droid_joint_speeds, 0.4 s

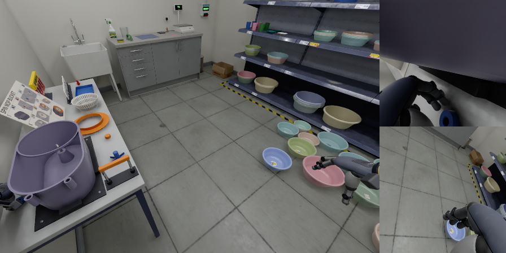R joints -23 42 51 126 63 -90 -4, 348 -485 216, 0 0 -100, 100 0 0, 96, tips 15 -12 123, 21 106 124, 4 106 125, -13 107 122, -28 104 102. L joints 20 34 32 56 31 -53 -55, 509 682 12, 1 35 -94, -100 2 0, 48, tips 15 -15 124, 23 -78 125, 6 -78 125, -10 -40 66, -22 -39 60. Torso joints 740. Base. Camera 134 -9 675, 76 -8 -65, -11 -99 0

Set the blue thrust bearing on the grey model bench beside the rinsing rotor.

[0.00, 0.00, 0.00, 0.00, 0.00, 0.00, 0.00, 0.00, 0.000, 0.000, 0.000, 0.000, 0.000, 0.000, 0.000, 0.000, 0.000, 0.000, 0.000, 0.000, 0.000, 0.000, 0.000, 0.01, 0.01, 0.00, -0.03, 0.01, 0.02, -0.02, 0.63, 0.000, -0.019, 0.000, -0.001, 0.012, 0.000, 0.000, 0.021, 0.000, 0.000, 0.000, 0.000, 0.000, 0.000, 0.000, 0.000, 0.000, 0.000, 0.000]
